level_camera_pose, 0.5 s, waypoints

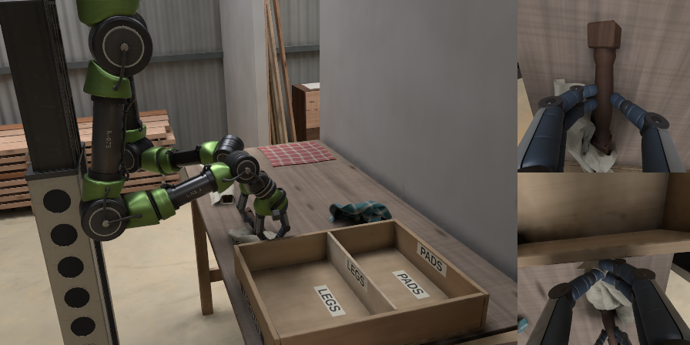R 9 623 1133, 0 100 0, -97 0 -24, 0, tips 0 -6 144, 12 2 144, -12 4 146. L -39 645 1328, -1 100 -1, 96 2 26, 17, tips 0 18 145, 12 -17 146, -12 -16 146. Base. Camera 685, -2 35 94, 100 4 0
R502656533500600500403500476000t500500500i500500500m500500500 L490661582499600499596502526017t500500500i500500500m500500500 B500500500

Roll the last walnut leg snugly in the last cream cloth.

R502656533501600500403501476000t500525483i500483490m500478488 L489663587498600500597502526001t500494498i500504500m500504500
